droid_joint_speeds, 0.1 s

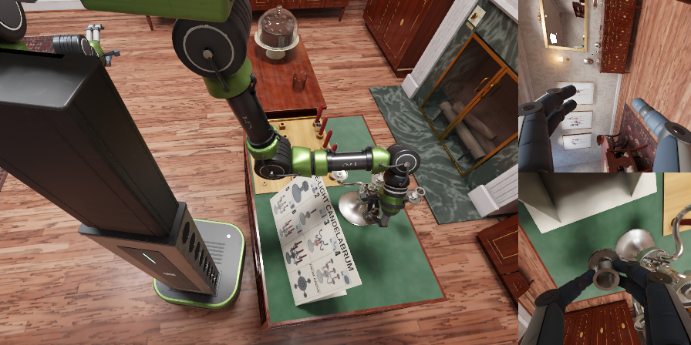R joints 87 13 89 -38 -97 -99, 46 -698 1020, 5 -2 -100, 99 10 4, 20, tips 0 -19 144, 12 19 146, -12 18 146. L joints 14 -19 140 0 -81 0, 501 326 1232, 95 24 -18, -17 -4 -98, 80, tips 0 49 146, 12 -48 147, -12 -48 147. Torso joints 824. Base. Camera -347 -345 1817, 53 5 -85, 12 -99 2

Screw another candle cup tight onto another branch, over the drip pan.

[-0.03, 0.01, -0.02, -0.08, -0.03, 0.04, 0.95, 0.000, -0.051, 0.010, 0.000, 0.050, 0.010, 0.000, 0.051, 0.011, 0.01, 0.00, 0.00, 0.01, 0.00, -0.01, 0.37, 0.000, 0.000, 0.000, 0.000, 0.000, 0.000, 0.000, 0.000, 0.000, 0.000, 0.000, 0.000, 0.00]
